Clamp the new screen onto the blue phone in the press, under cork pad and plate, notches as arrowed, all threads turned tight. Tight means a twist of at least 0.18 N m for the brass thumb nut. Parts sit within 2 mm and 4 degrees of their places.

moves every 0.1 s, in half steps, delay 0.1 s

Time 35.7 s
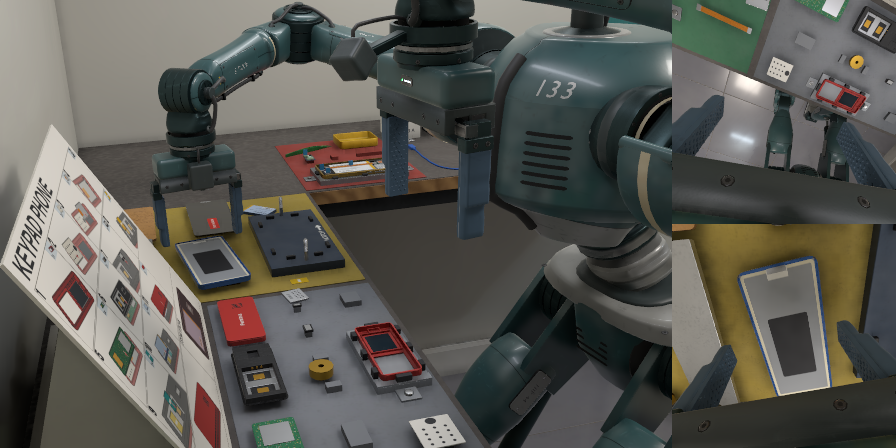C521 R448607512500600500592500539098e483543579 L521560406500600499457501590110e584517368

R507512493500500500500
hold
hold
hold
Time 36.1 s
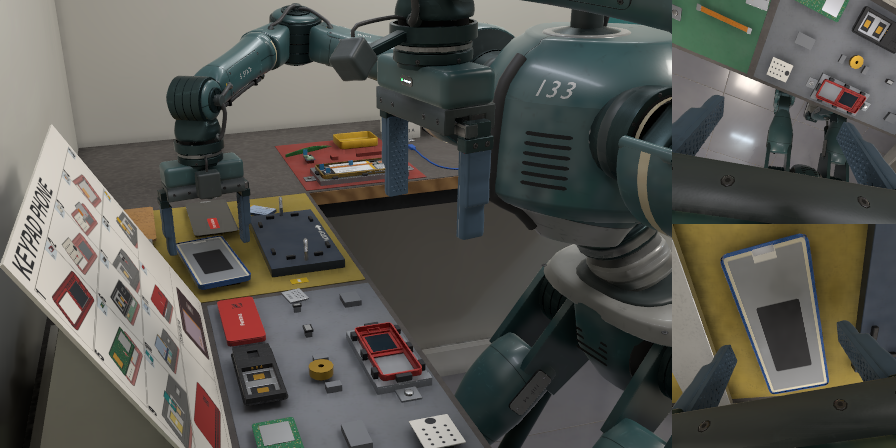C521 R451609510499600499592501539098e482543578 L521560406500600499457501590110e584517368

R500510500
R500518500e500496498
R500522500e497500495
R500518500
R500518500
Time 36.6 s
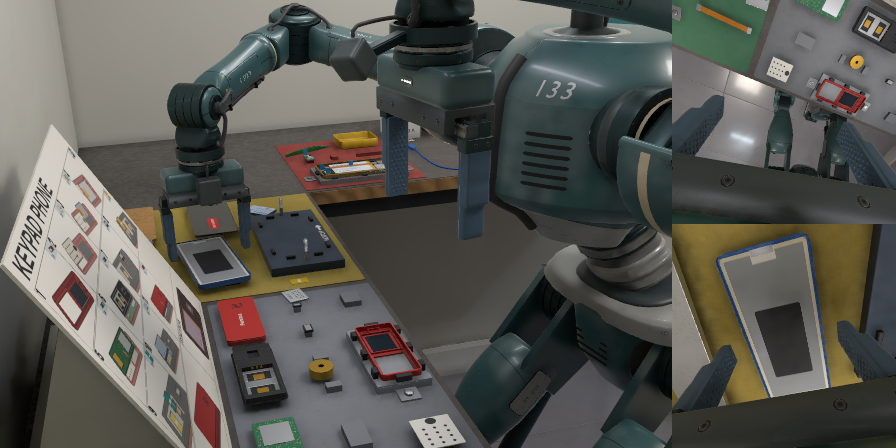C521 R451612510500600499592501539098e482543578 L521560406500600499457501590110e584517368

R500516500
R500510500
hold
hold
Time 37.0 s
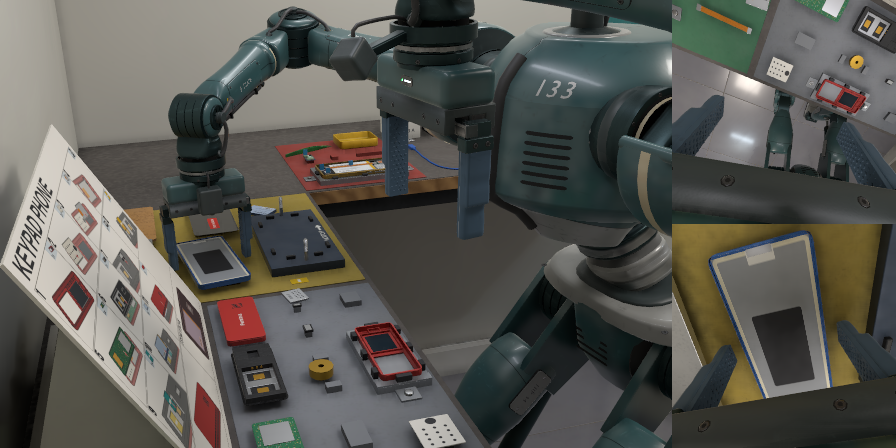C521 R451615510499600499592501539098e481544577 L521560406500600499457501590110e584517368

R500500500500500500472
hold
hold
hold
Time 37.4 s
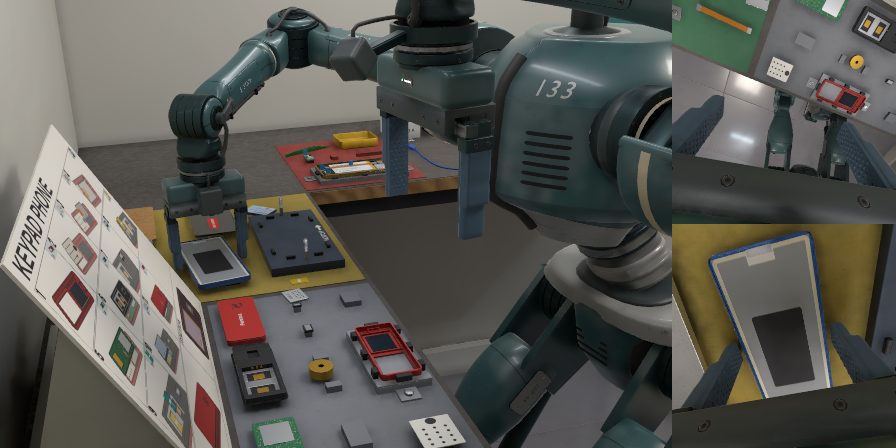C521 R450615510499600499592501539081e482544577 L521560406500600499457501590110e584517368

hold
hold
R500500500500500500492
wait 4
R500482500
R502462502
R517442511500502500500
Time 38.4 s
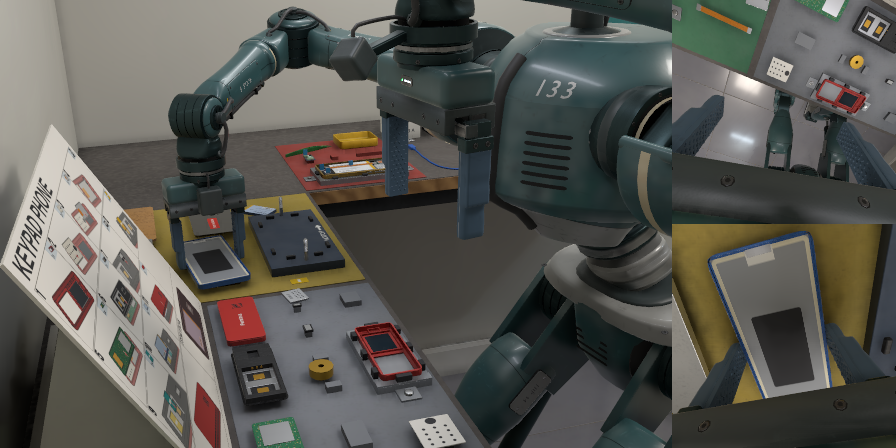C521 R451614510500600499592501539077e482544577 L521560406500600499457501590110e584517368

R533434524500504500500
R557450539500508500500
R576474552500510498500
R586492560502512498500
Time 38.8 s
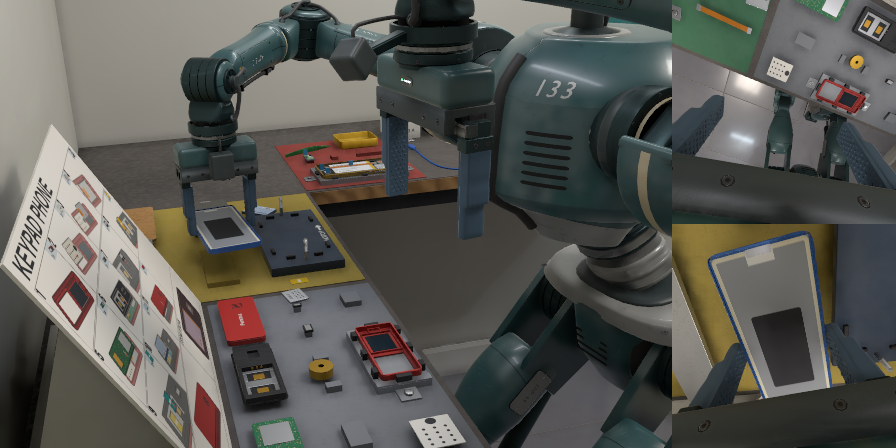C521 R457603515499600499593501536077e487543584 L521560406500600499457501590110e584517368

R584498560502512498500
R574504552500510498500
R562512542500508498500
R541528528
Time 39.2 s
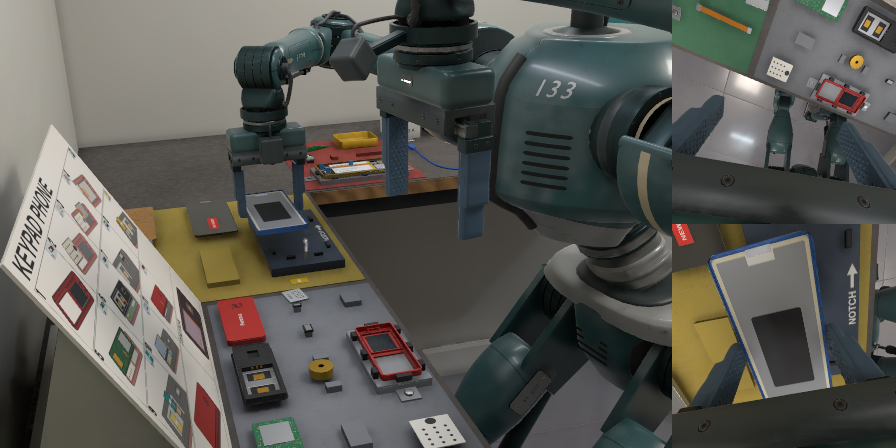C521 R474602526500600499596501528077e499550598 L521560406500600499457501590110e584517368

R522540516
R509538504
R502530502
R500516500
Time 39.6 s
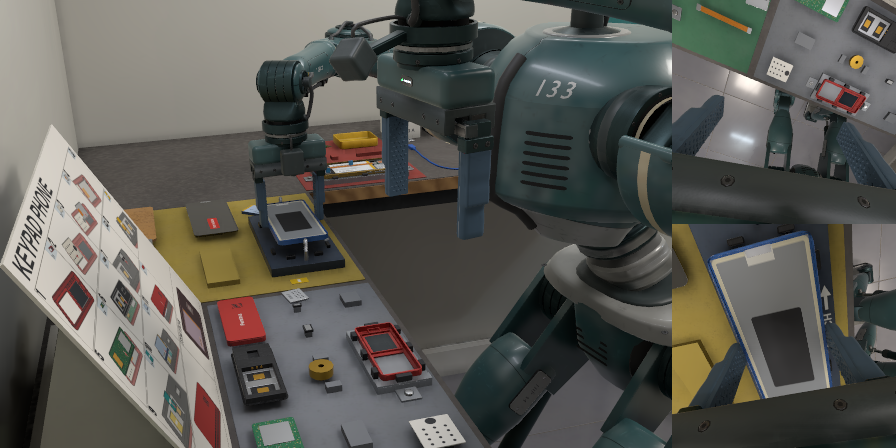C521 R480608530500600499596500526077e504554602 L521560406500600499457501590110e584517368

hold
hold
hold
R500500502500502500500
R499502504
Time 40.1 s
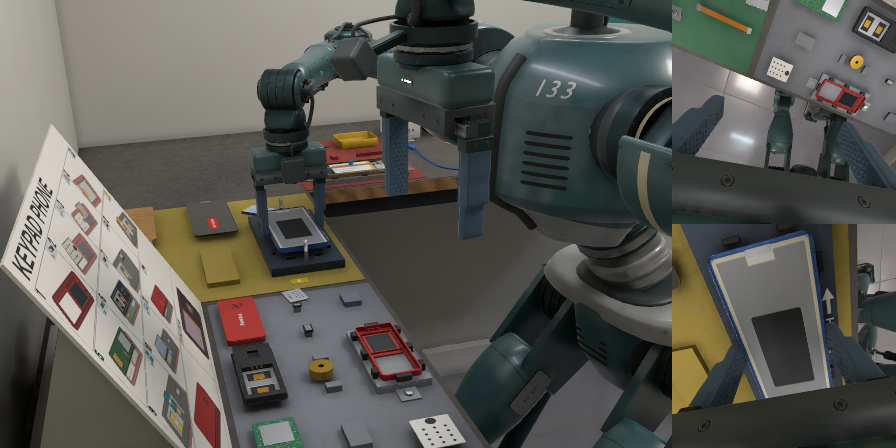C521 R480611530500600499596500526077e504555602 L521560406500600499457501590110e584517368

R499504506500502500500
R499506504
R500508502
R500508500
